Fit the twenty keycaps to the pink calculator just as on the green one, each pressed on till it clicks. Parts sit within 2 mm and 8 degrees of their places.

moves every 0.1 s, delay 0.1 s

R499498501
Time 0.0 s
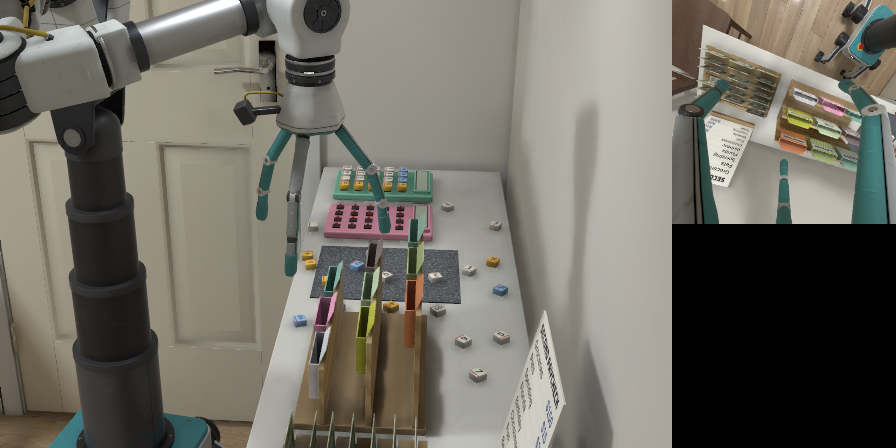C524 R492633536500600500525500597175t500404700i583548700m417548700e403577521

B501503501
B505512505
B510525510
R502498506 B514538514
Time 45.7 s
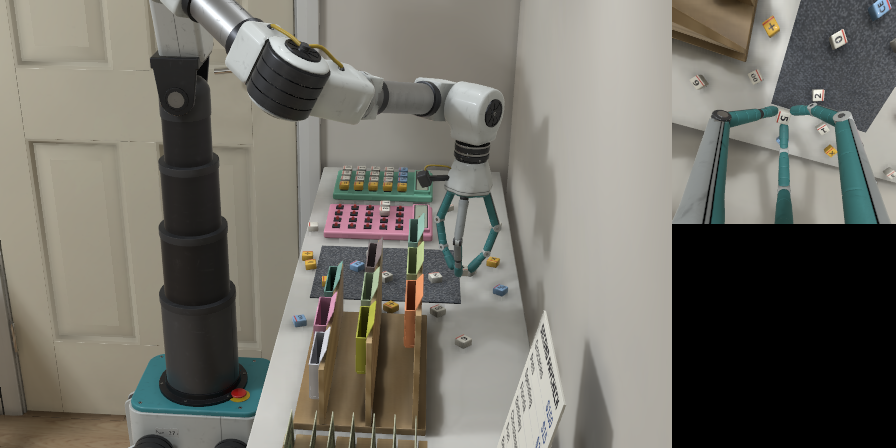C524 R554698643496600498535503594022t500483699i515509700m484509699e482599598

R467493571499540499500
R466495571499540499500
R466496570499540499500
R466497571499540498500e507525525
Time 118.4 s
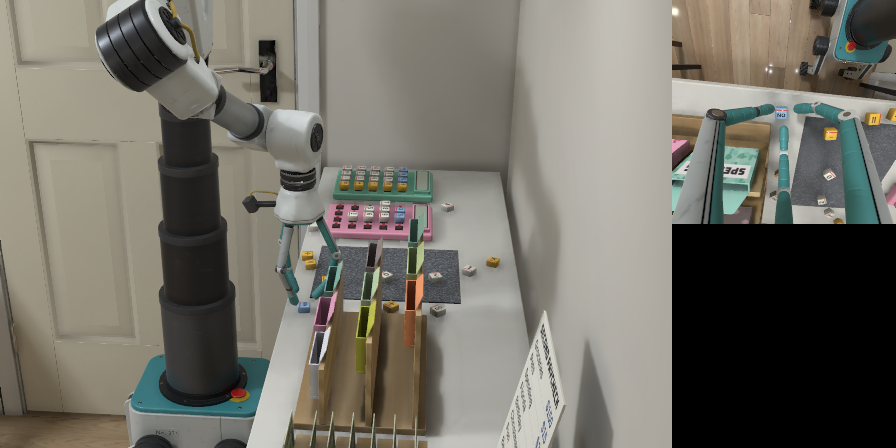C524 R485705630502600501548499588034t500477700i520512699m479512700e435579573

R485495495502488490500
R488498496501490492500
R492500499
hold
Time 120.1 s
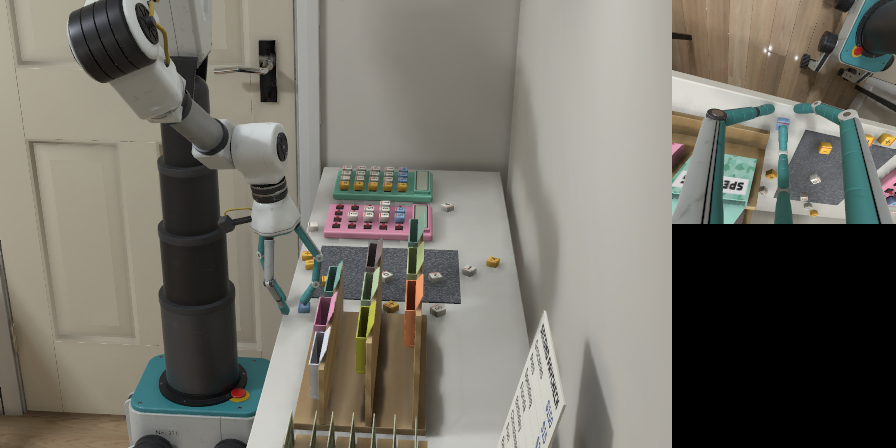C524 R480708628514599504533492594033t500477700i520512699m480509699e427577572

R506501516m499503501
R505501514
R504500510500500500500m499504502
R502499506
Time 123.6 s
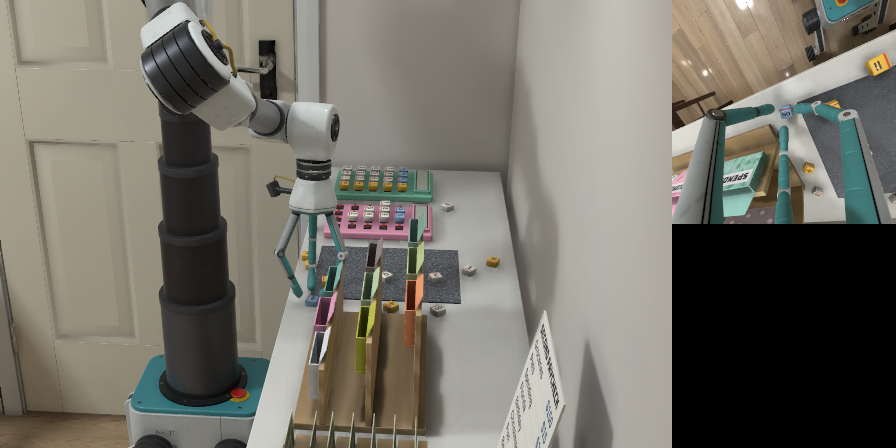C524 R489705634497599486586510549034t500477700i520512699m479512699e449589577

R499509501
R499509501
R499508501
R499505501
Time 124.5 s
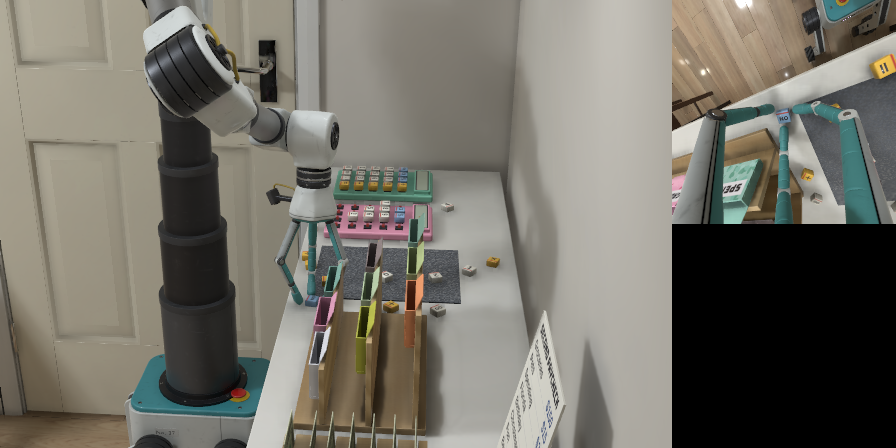C524 R489709635497599487586509550033t500477700i519511698m479512699e450591578

R499502499499500501500t500506500
Rt500505500i497499501m504498500
Rt500504500i497499501m504497500
Rt500499500i497499501m500499500
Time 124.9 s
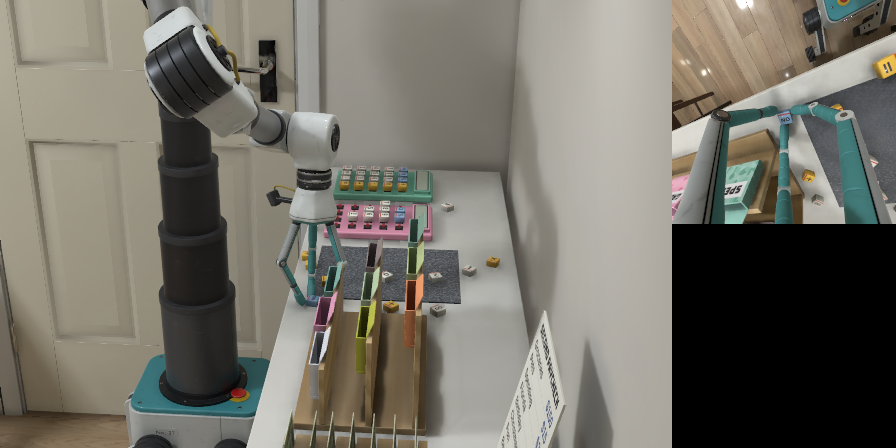C524 R489710634496599486586510550023t500483700i516509699m483510700e450591578

Rt500503499i498499499m503498499
hold
R499499501i499500499
R499497501
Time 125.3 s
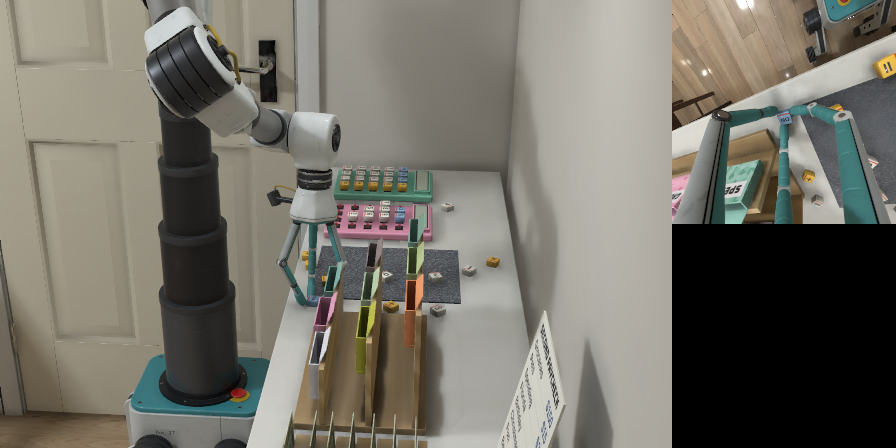C524 R489710634496599486586510550022t500484700i515508699m483510700e450591578

R499493502m503497499
R502487507i498499500
R505481514500499499500
R512479528500498499500e520501507
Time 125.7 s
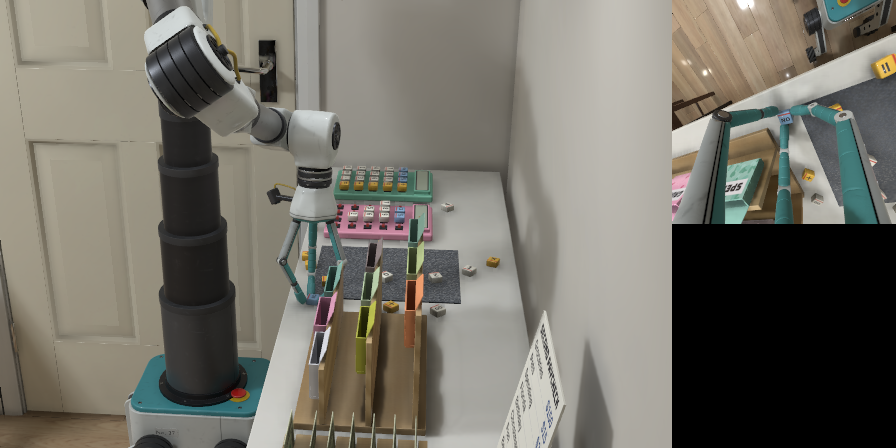C524 R489708635496599486586511550022t500484700i515509699m484510700e450591578

R519478543
R527480558500497500500
R531481568500497500500
R533483575500496500500
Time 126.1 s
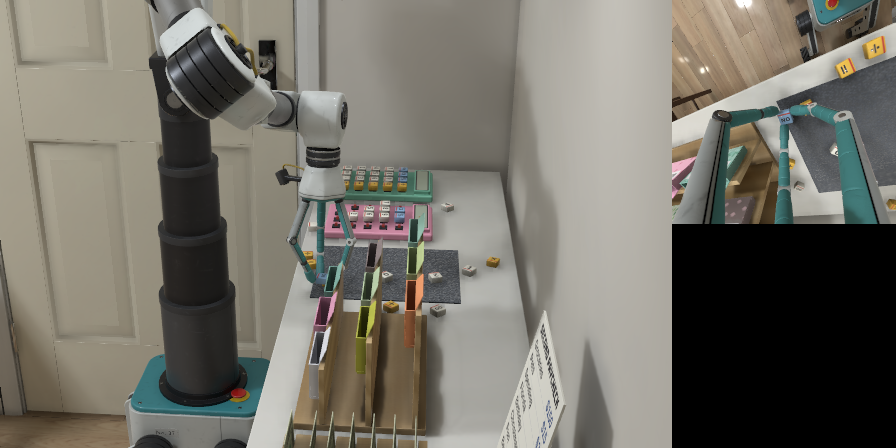C524 R494702645497599486585510552022t500484700i515509699m483510700e459593582

R534484577500496500500e565519548
R534487578500496500500
R535489578500496500500
R535491578500496500500
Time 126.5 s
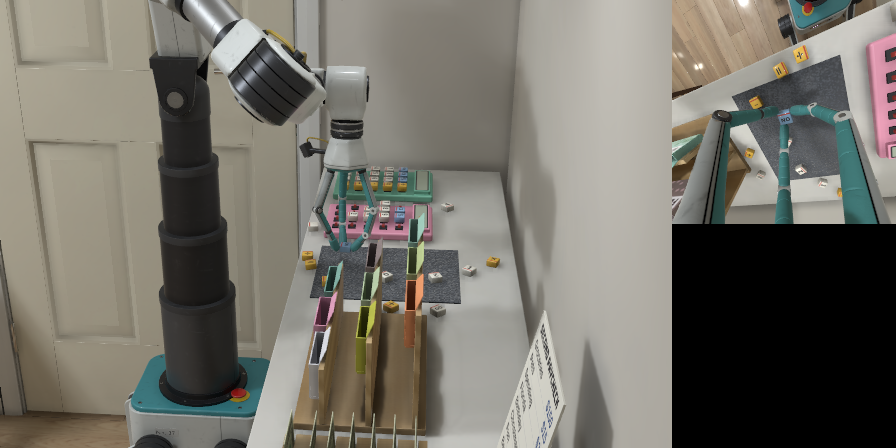C524 R507697671498599486582510556022t500484700i515509699m483510700e485601601

R534493578500496500500e551512564
R534495578500496499500e546510567
R534498578501496499500e541508569
R534500578501496499500
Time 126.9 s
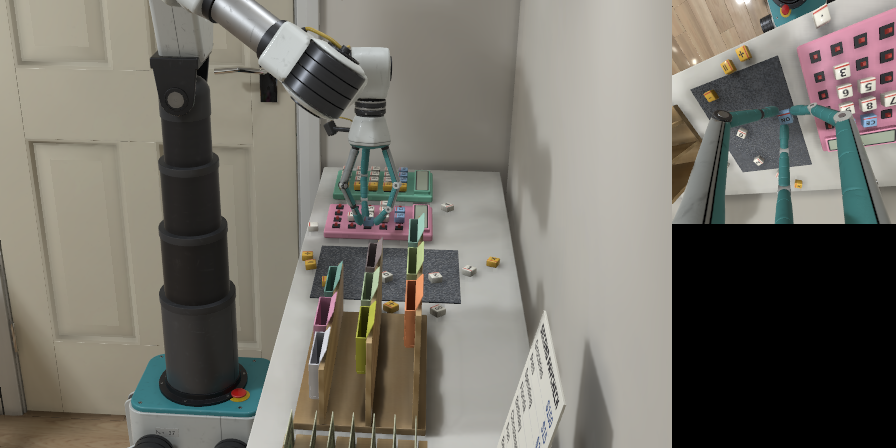C524 R517696692498599485580510559022t500484700i515509699m483510700e497604616

R534502576501496500500
R531503570500496500500
R527505561500497499500
R519508546
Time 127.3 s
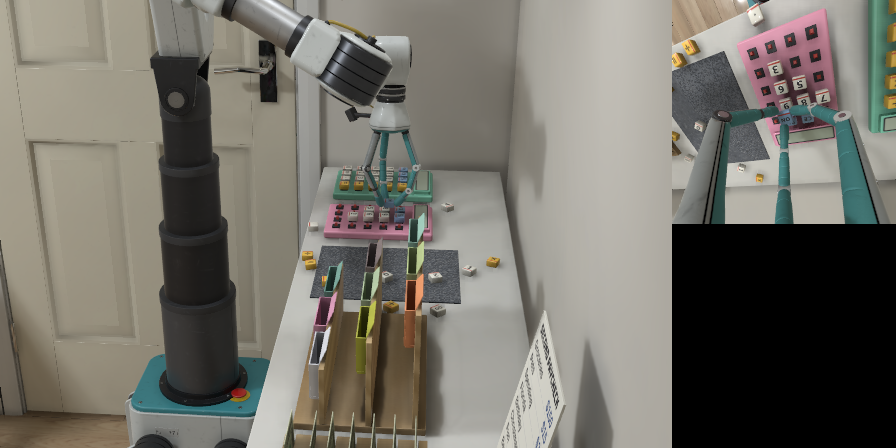C524 R528696716498599486577510562022t500484700i515509699m483510700e508607639

R512510531501499499500
R507510517501499499500
R503509508
hold
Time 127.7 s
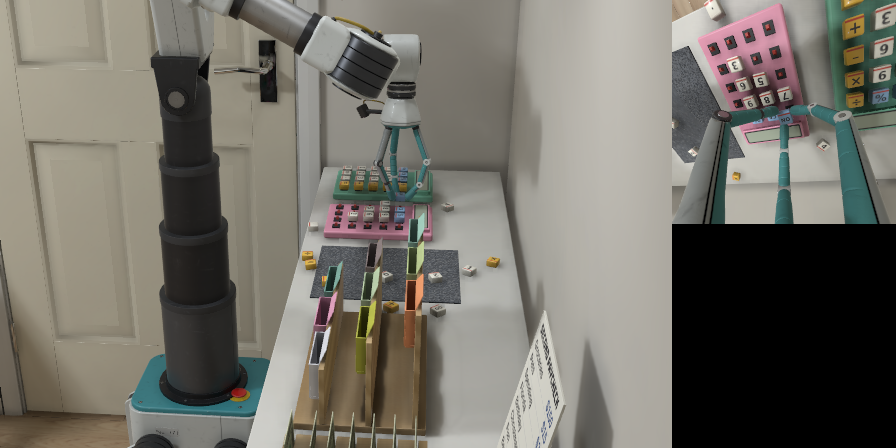C524 R533699728499599486576510564022t500484700i515509699m483510700e510609652

R499504502
hold
hold
hold
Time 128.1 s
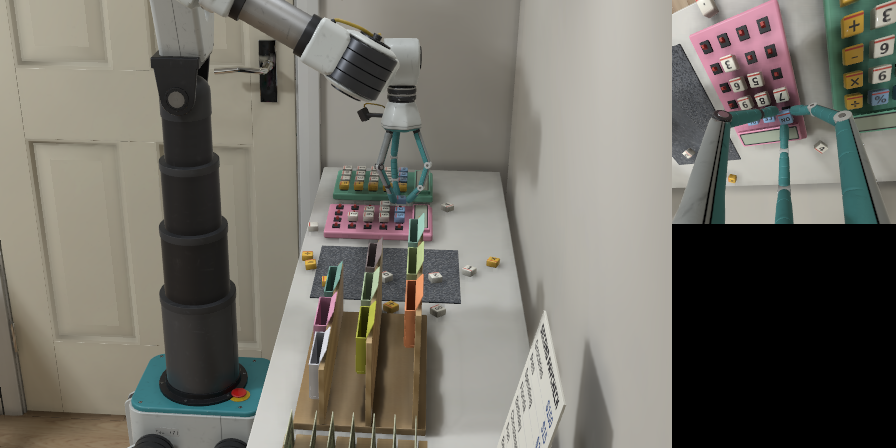C524 R534701728500599486576509564022t500484700i515509699m483510700e510610652

hold
R499500501500503500500
R498501500500505500500
R498503500500505500500
R499504500
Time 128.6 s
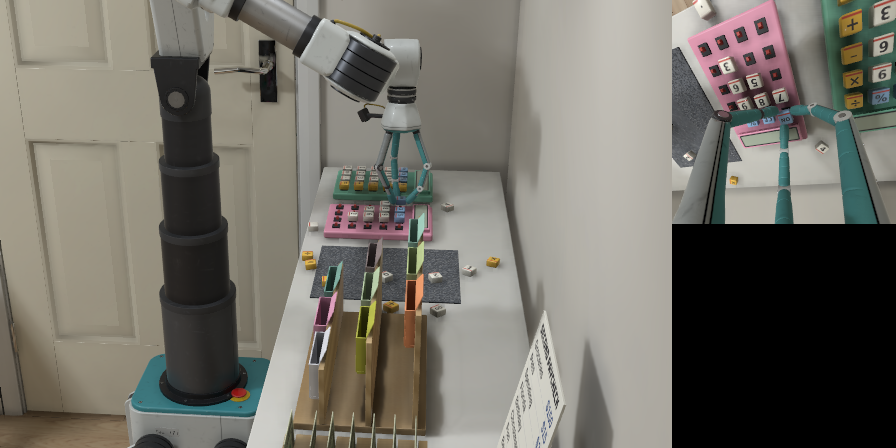C524 R533702729499599486578509562022t500484700i515509699m483510700e509610652

R499505501
R500505501e501499502
R499504501
R499503501
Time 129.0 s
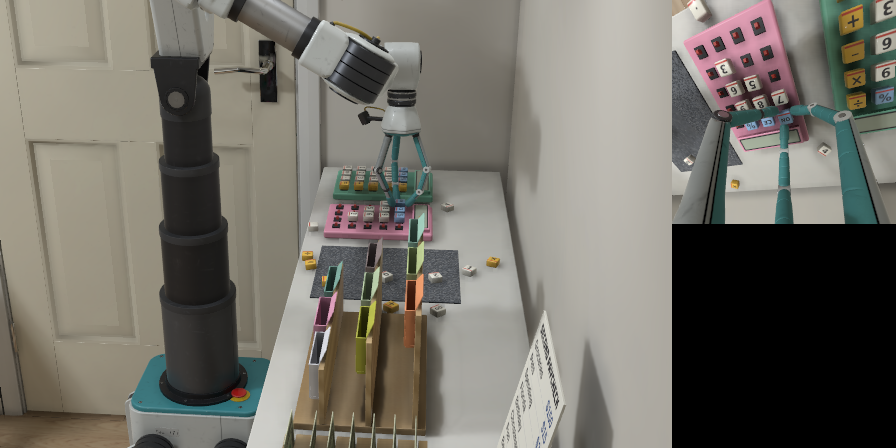C524 R533703728499599486579509560022t500484700i515509699m483510700e509611653

R499502501
R499502501
hold
hold
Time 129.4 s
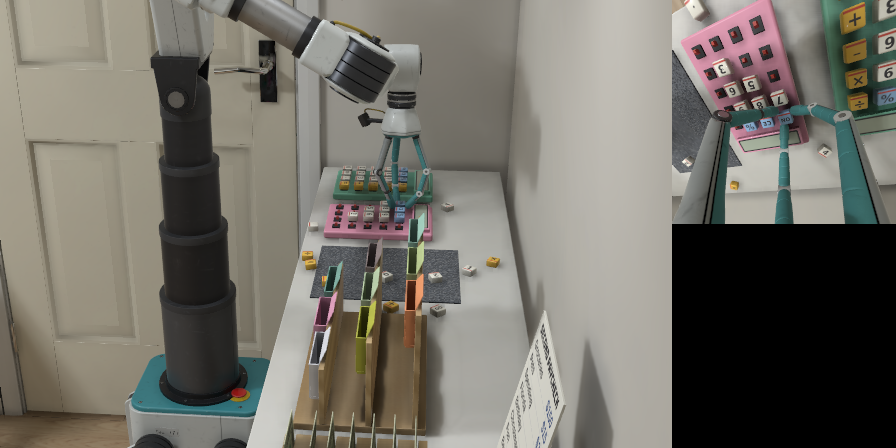C524 R533704728499599486579509560023t500484700i516509700m483511700e509611653

hold
Rt500501500i499499500m501499500
Rt500499500i500500501m500500501
Ri501501500m499500500
Rt500498500i502501500m499501500
Rt500498500m498501499
Rt500498500
Rt500498500m499500500
Rm501499500
R499497501
R499493501
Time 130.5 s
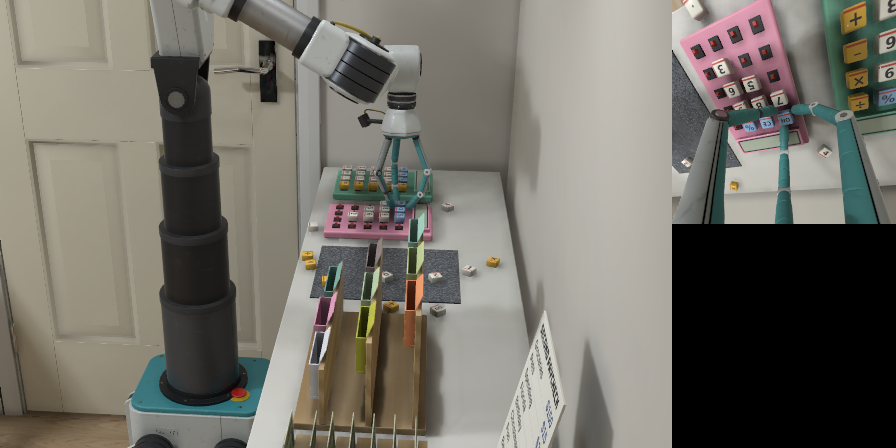C524 R533705728499599486579509560027t500482699i517510700m481511700e509611653

R499489501t500498501
R500487501
R500489501
hold
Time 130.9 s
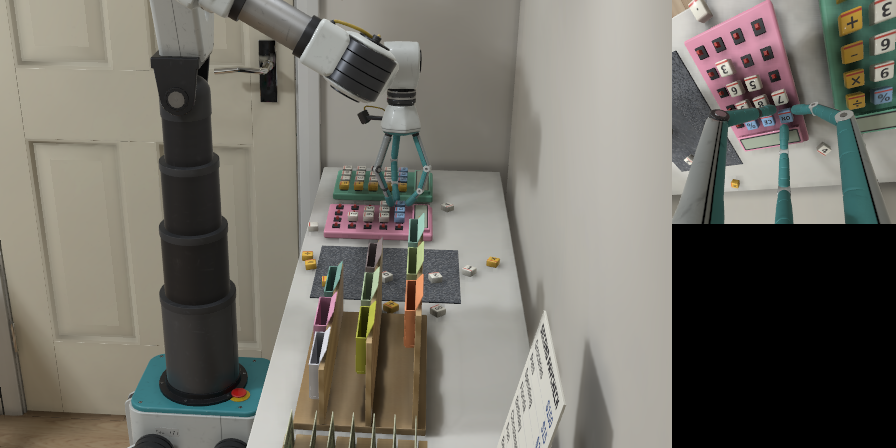C524 R533702729499599486579509560028t500480700i517510700m482511700e510610652

R499496500t500500499
hold
hold
hold
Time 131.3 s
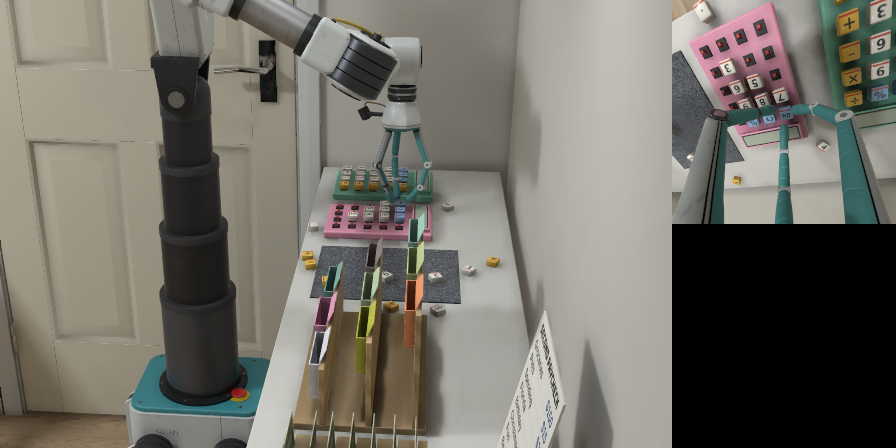C524 R533700728499599486579509560028t500480699i517510700m482511700e510609652

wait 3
R498500501
hold
hold
R502499502502500500500
R505498504505500500500
R509498506508500499500
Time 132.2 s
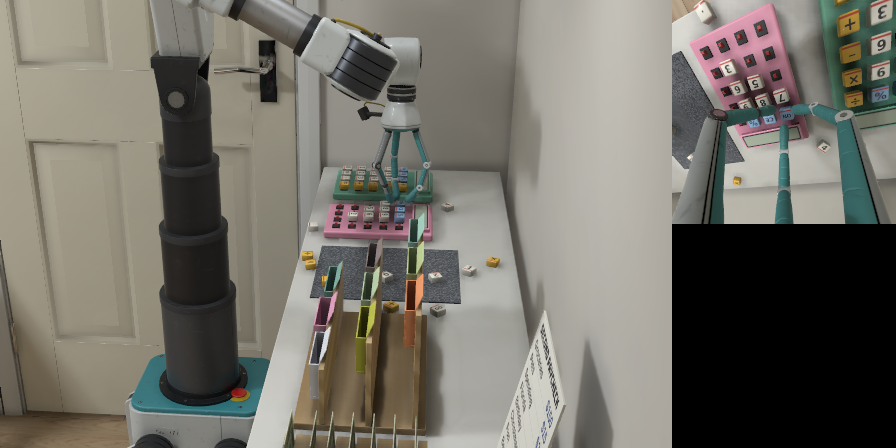C524 R533701729499599487579509561028t500480699i517510700m482511700e510609651

R512498507510501499500
R511500507510500499500
R508503506508500499500
R504510503
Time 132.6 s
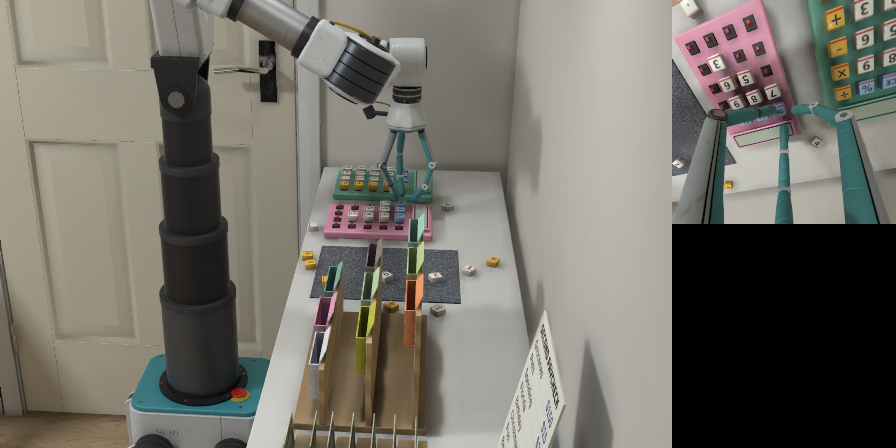C524 R537700731499600496579503561028t500480699i517510700m482511700e509610648

R502515502
R500518502
R499522501
R499522501t500501502
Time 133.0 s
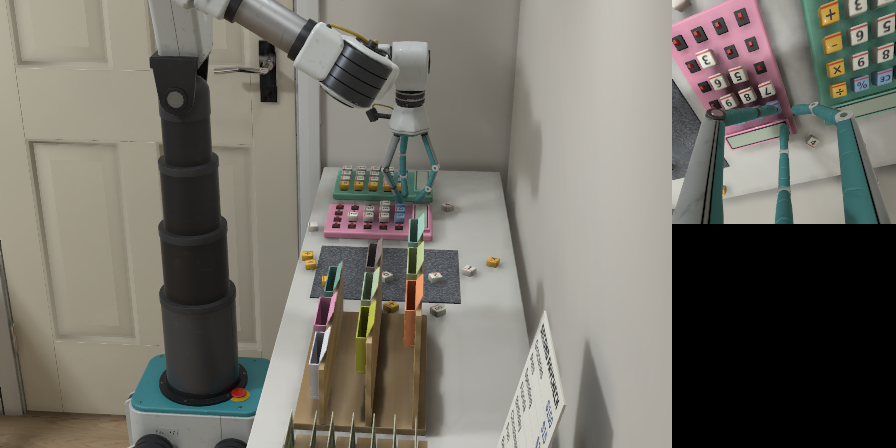C524 R538702732500600500579500561028t500479698i517510700m482511700e508611648

hold
Rt500500504
hold
Rt500500505
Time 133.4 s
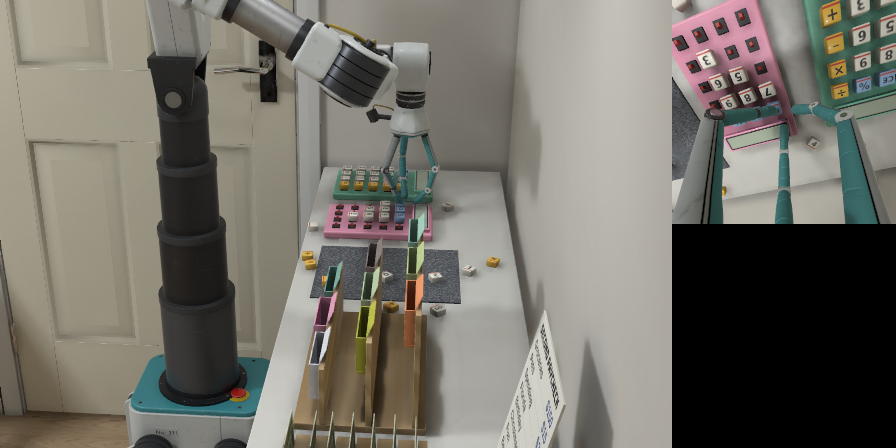C524 R538703731499600499579502561027t500480697i517510700m482511700e508611649

Rt500499505
R500519501t500496505i503502500m498501500
R500512501t500495504
R500503501502499498500t500495504
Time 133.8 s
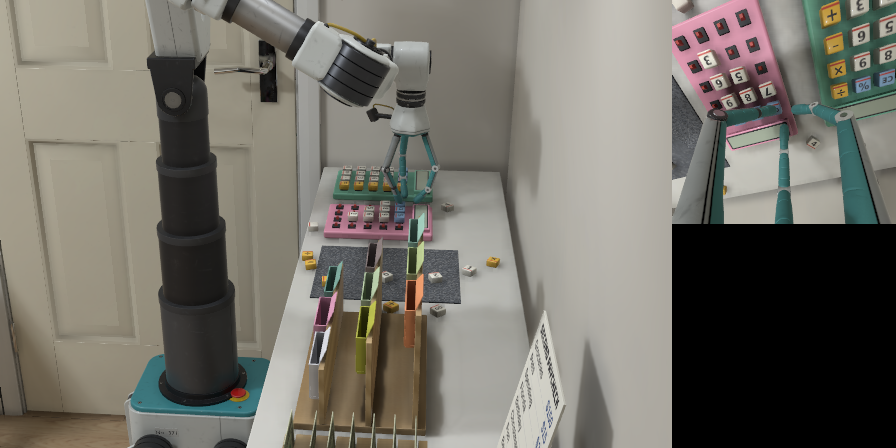C524 R538702732499600498579502561028t500480699i518510700m482511700e508611650

R502493502502492498500t500495504m499500500e502492491
R506486503502483498500
R512484504501468499500t500496501
R517486506501456499500t500500498
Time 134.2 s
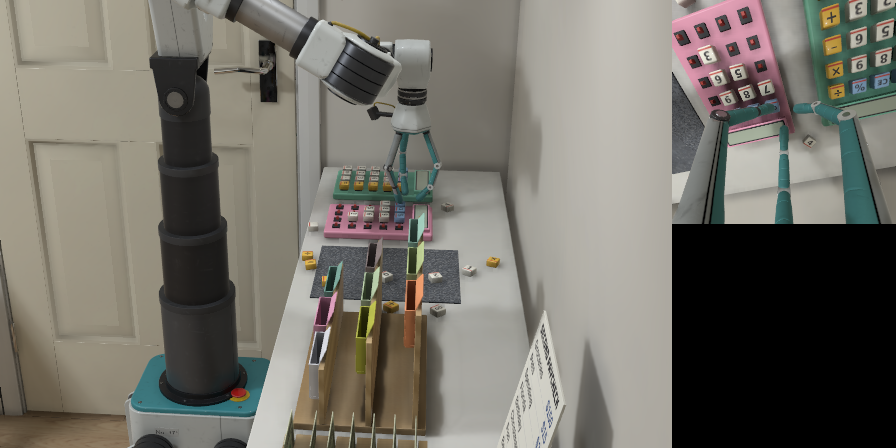C524 R539701732499600499575501566035t500475703i520512700m480512700e509609649

R521492507500446500500t500502497
R524496509500441500500
R526499510500438500500e513478519
R526502510500437500500e511480520
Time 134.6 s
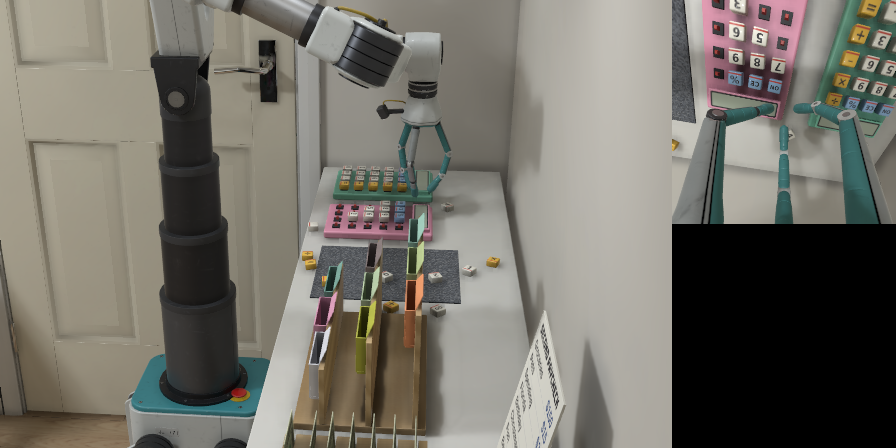C524 R545698734500600500532500595034t500476700i520512700m480512700e513603651

R526504510500437500500e510482523
R525506509500438500500
R523508509500443500500
R520510507500451499500
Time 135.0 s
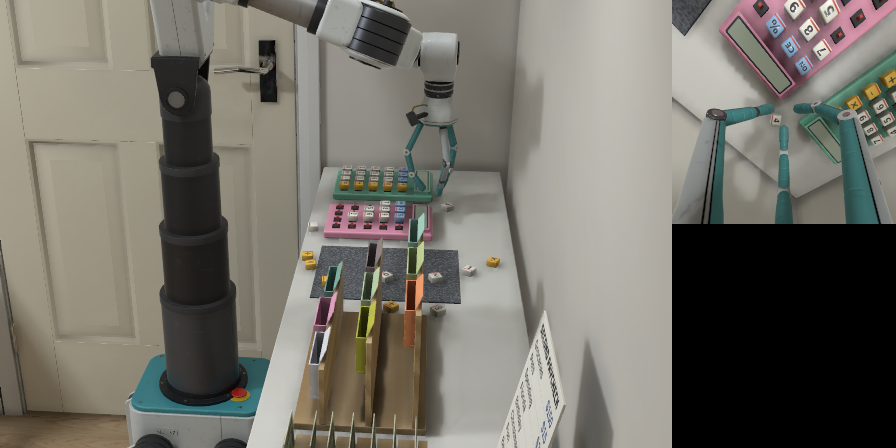C524 R553699737499600500466500594034t500476700i520512700m480512700e516597658

R515513506500463499500
R509514504500475499500
R504513503
R501509502500494500500
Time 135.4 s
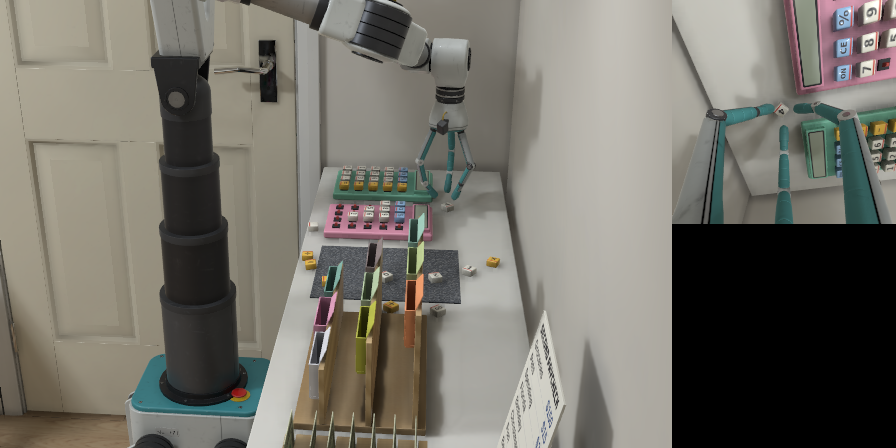C524 R559703738500600500428500569034t500476700i520512700m480512700e517597664

hold
hold
hold
hold
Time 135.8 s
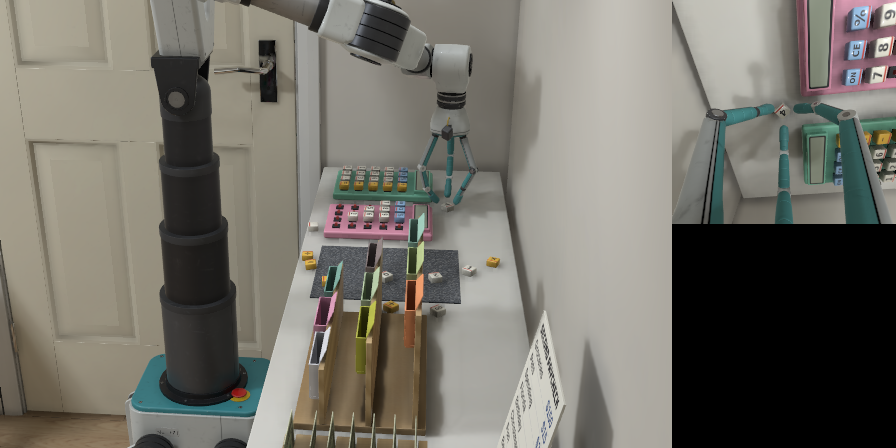C524 R560705739500600500424500565034t500476700i520512700m480512700e516598665

R500501500
R501503499
R501506499
R500508500
R499509501
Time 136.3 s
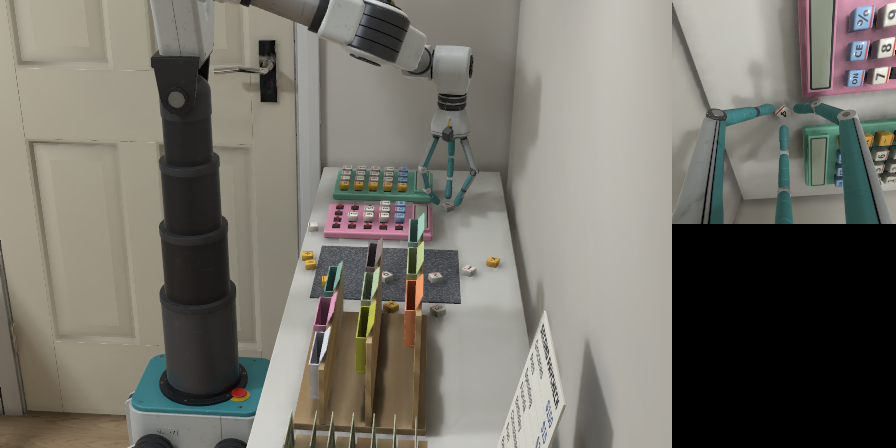C524 R560706738500600500424500565034t500476700i520512700m480512700e516599666

R499508501
R500506501
hold
hold
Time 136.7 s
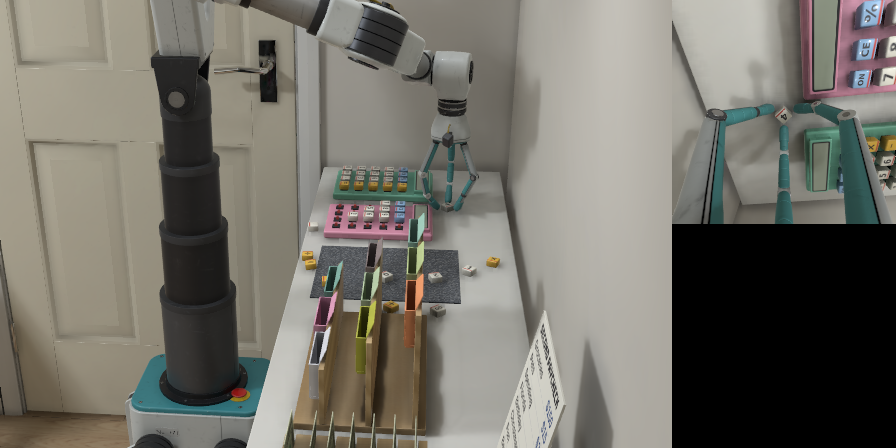C524 R560709738500600500424500565034t500476700i520512700m480512700e515600667

R499500501
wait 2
Rt500506500i495497500m505497500
hold
Rt500506500i495497500
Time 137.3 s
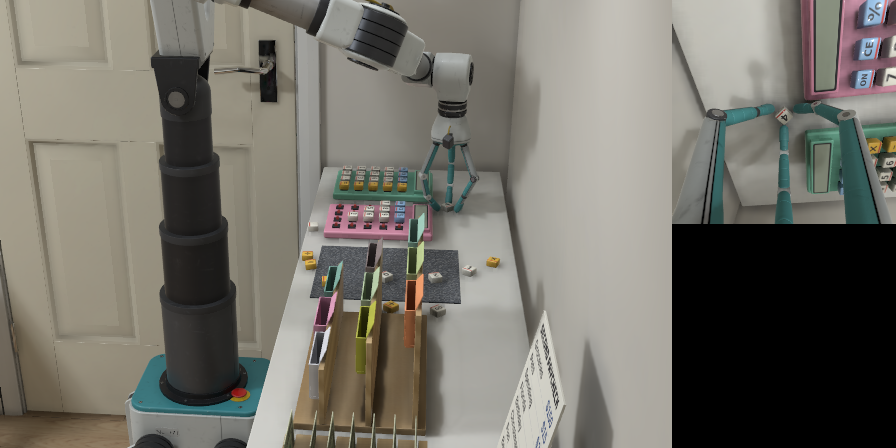C524 R560710738500600500424500565031t500478700i519511700m481511700e515601667

Rt500506500i495497500m505497500
Rt500502499i498499499m502499499
Rt500503498i496498498m504498498
R499498500
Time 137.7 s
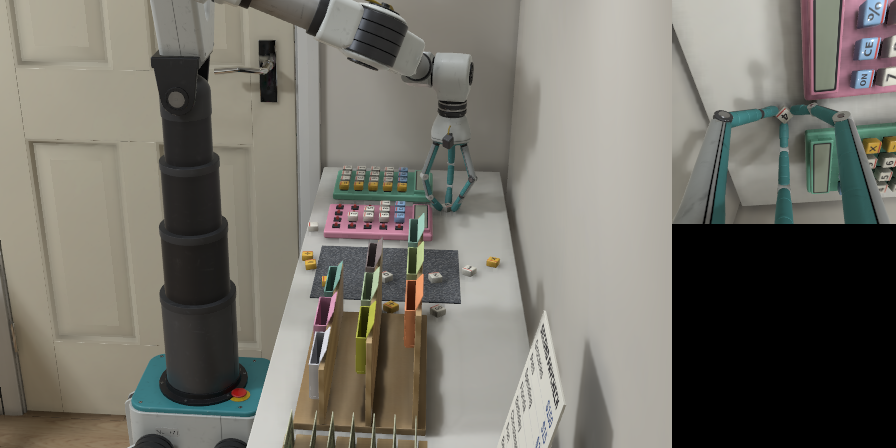C524 R560710738500600500424500565022t500483700i516509700m484509700e515601667

R499495500
R497490500500503499500t500502500
R495484500500507499500
R489480499500516500500e503490486
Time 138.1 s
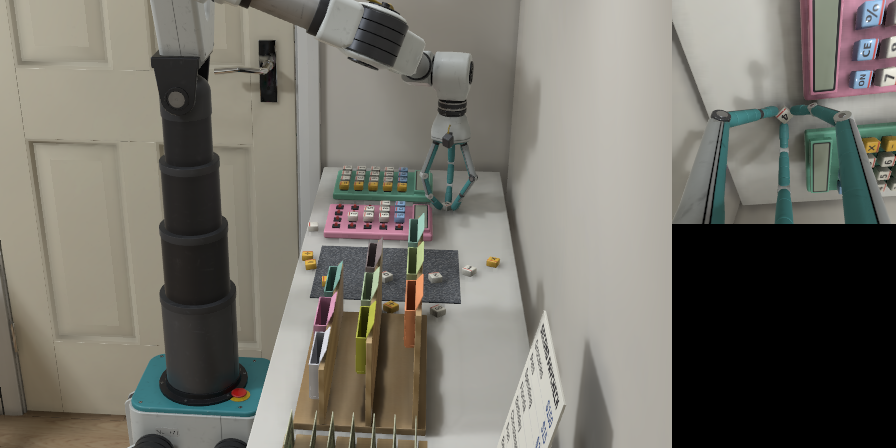C524 R560708738500600500425500566022t500483699i515509699m484509699e516600665

R482479497501527500500e502492480
R473480496501539500500e500496476
R467482494500549500500e496502472
R463484493500555501500e494507472
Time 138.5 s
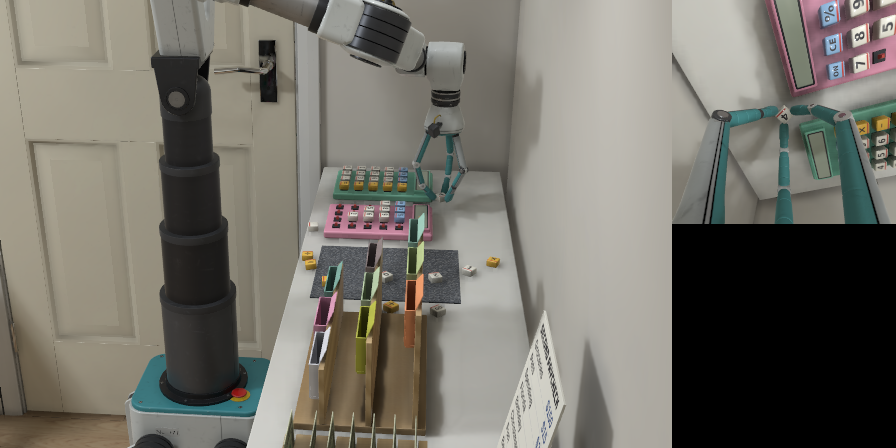C524 R554702737501600500448500585022t500483700i515509699m484509699e516598658

R461486493500559501500e492511473
R460488492500560501500e490514474
R460490493500561500500e488517476
R460492492500561500500
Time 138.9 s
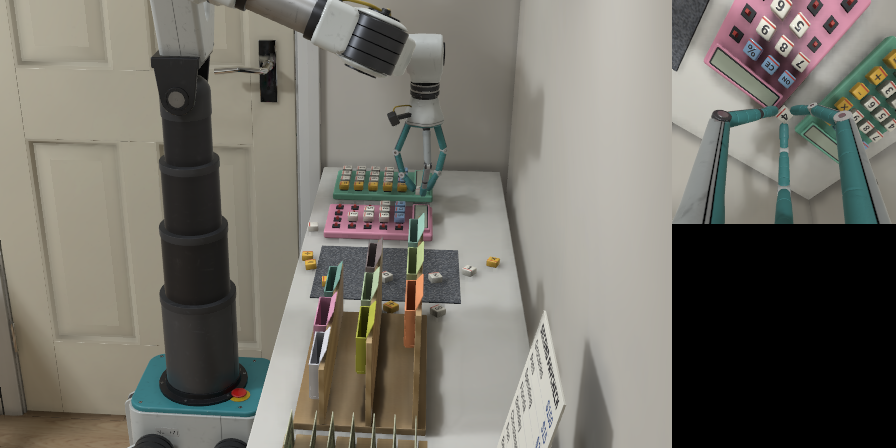C524 R544698735500600500499500600022t500483700i515509699m484509699e514600652

R460495493500561500500
R461497492500560501500
R461498493500560501500
R464500493500557501500e480527484
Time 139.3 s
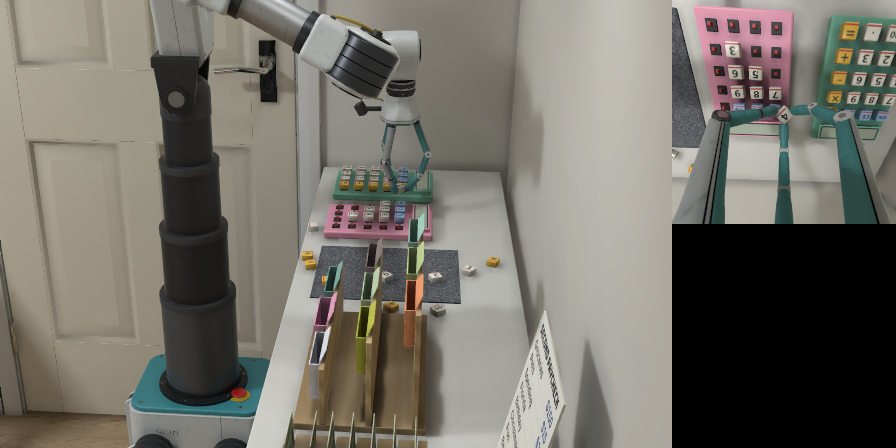C524 R532696732500600501560499580022t500483700i515509699m484509699e509608645

R467502494500551500500e480525487
R473505495500541500500e482522490
R480508497500530500500e485518494
R487510499500519500500
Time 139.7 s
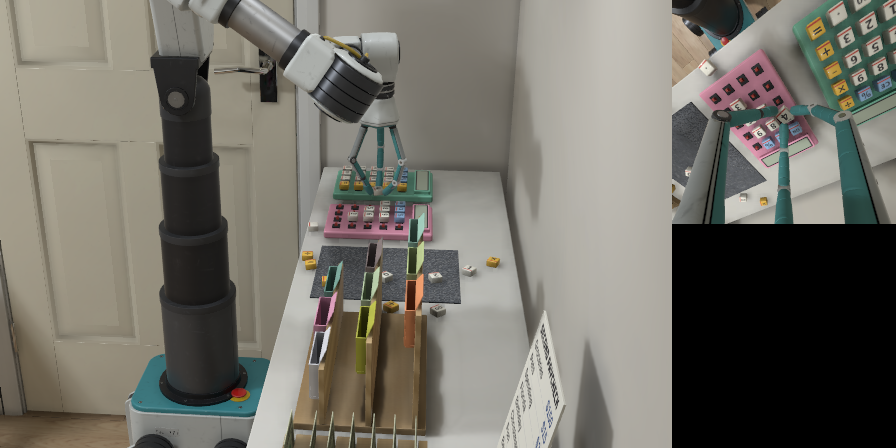C524 R521697730500600501594500535022t500483700i515509699m484509699e503616641

R493509500
R497508500
hold
R499503501
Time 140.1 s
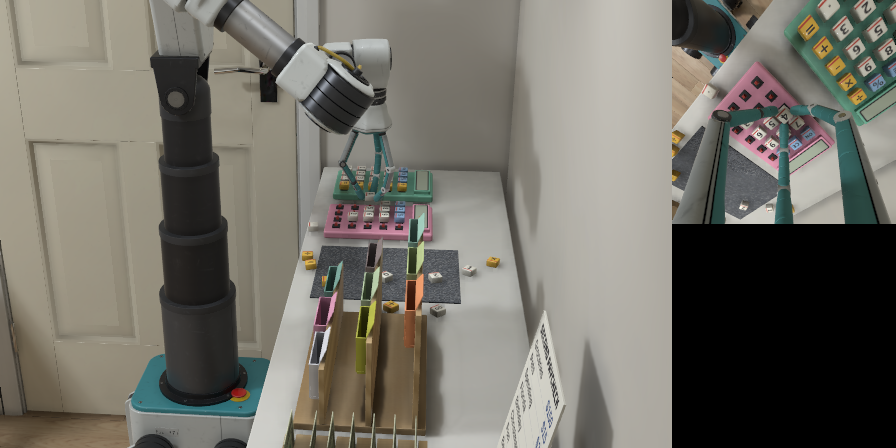C524 R518700730500600501598500519022t500483700i515509699m484509699e500619640

R499501501
hold
hold
R499500501500501500500i496499499m503498499
R499502501
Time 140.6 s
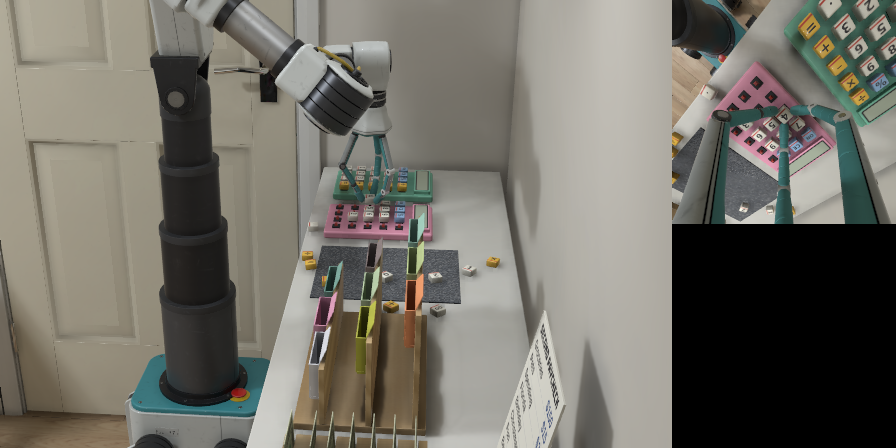C524 R518701730500600501598500519022t500483700i515509699m484509699e499620640

R500503501
R500504501
R499504502
R499505502
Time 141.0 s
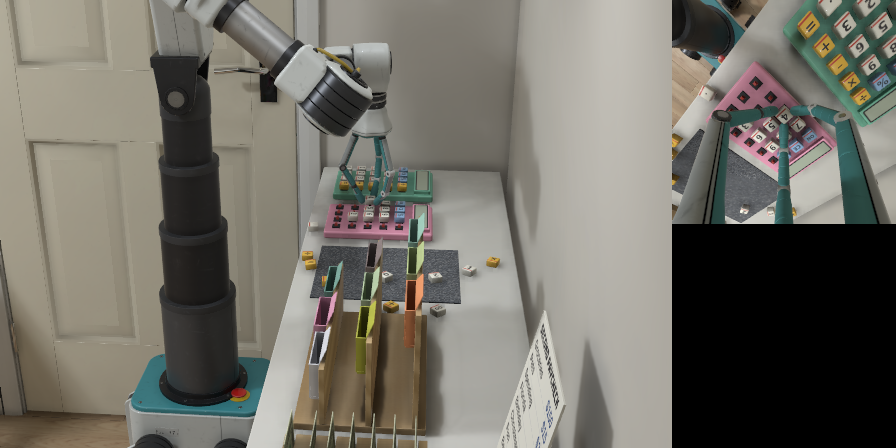C524 R518702729500600501598500518022t500483700i515509699m484509699e499620640

R499504501
R499504501
hold
R499502501
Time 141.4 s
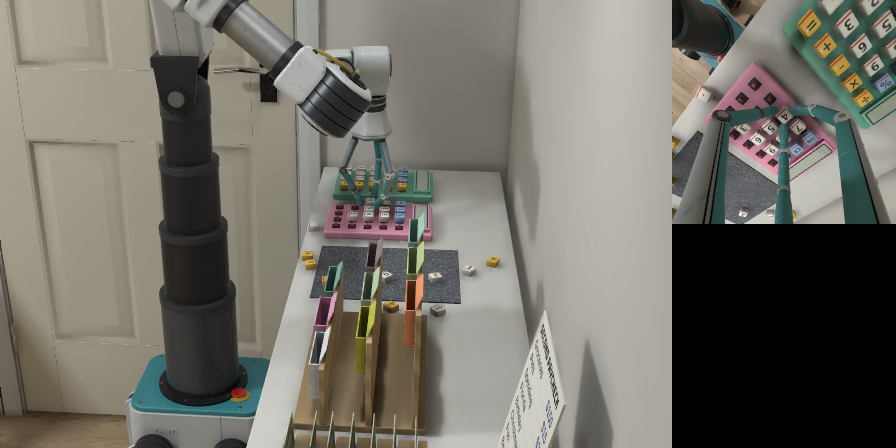C524 R518704730500600501598500518022t500483700i515509699m484509699e499621640

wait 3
Ri498499499m503499499
Rt500501500i499500500m501500500
Rt500499500i501500500m499500500
Rt500498500i501501500m499501500
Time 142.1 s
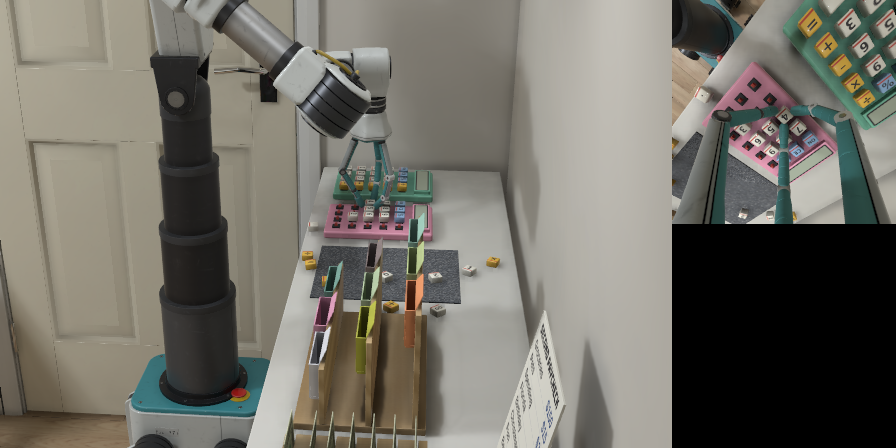C524 R518704730500600501598500518022t500483700i515509699m484509699e499621641

Rt500498500i502501500m498501500
Rt500498500m498501500
Rm497501500
R500496500m497502501
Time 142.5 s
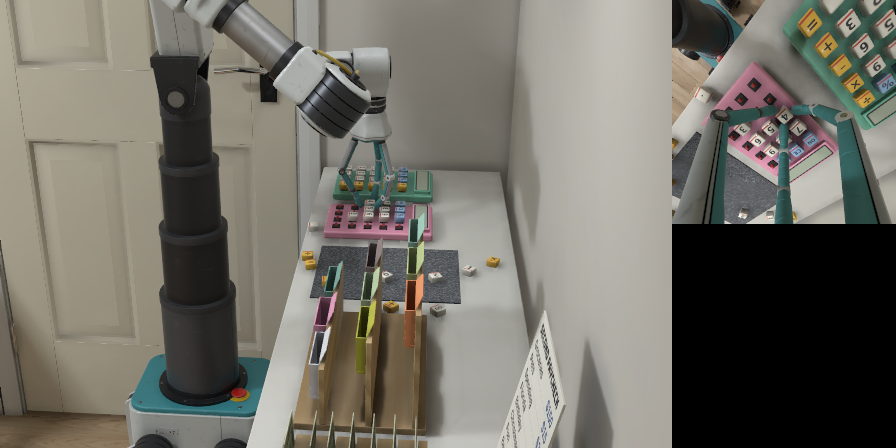C524 R518704730500600501598500518026t500481700i517510699m484509699e499621641

R499492501m497502501
R499488502m497502501
R497487504
R493490509t500499500m501500500
